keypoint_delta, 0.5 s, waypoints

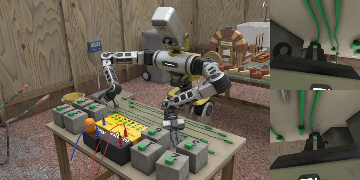R -296 708 1567, -69 70 17, -25 0 -97, 13. L 169 708 1098, 12 70 -70, 99 0 17, 13. Base. Camera 724, -2 35 94, 100 5 0

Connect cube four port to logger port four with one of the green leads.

R473294460550537491541529525 L455297478498534547533525534 B500500500
